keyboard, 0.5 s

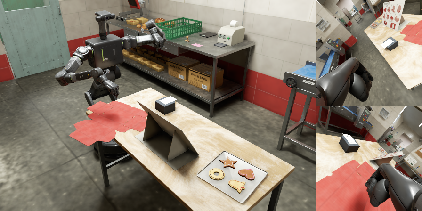R -344 906 1712, 15 99 -8, 88 -17 -44, 0, tips 21 44 80, 17 47 124, 6 43 74, -10 40 67, -22 39 60. L -31 713 2172, 0 100 0, -62 -1 78, 0, tips 21 -44 81, 17 -47 124, 6 -44 75, -10 -40 66, -22 -39 60. Base. Camera 1879, -2 50 86, 100 4 0

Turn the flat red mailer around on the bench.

R> a1 s1 L> a1 s1 B 8 -132 0.0
